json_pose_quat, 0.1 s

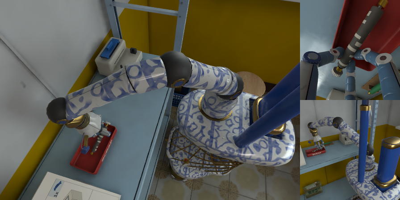R 509 282 56, -12 -18 -98, 98 -20 -9, 16, tips 0 -20 146, 11 9 144, -11 8 144. Base. Camera 235 469 715, 16 -49 -85, -96 -28 -2
{"arm": {"position": [0.509, 0.282, 0.056], "rotation": [0.030, 0.768, 0.630, -0.106], "gripper": 0.016, "thumb": [0.000, -0.020, 0.146], "index": [0.011, 0.009, 0.144], "middle": [-0.011, 0.008, 0.144]}, "base": [0.000, 0.000, 0.000]}

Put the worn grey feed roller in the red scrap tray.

{"arm": {"position": [0.526, 0.303, 0.048], "rotation": [0.014, 0.734, 0.676, -0.060], "gripper": 0.001, "thumb": [0.000, -0.012, 0.143], "index": [0.006, 0.004, 0.141], "middle": [-0.007, 0.004, 0.141]}}
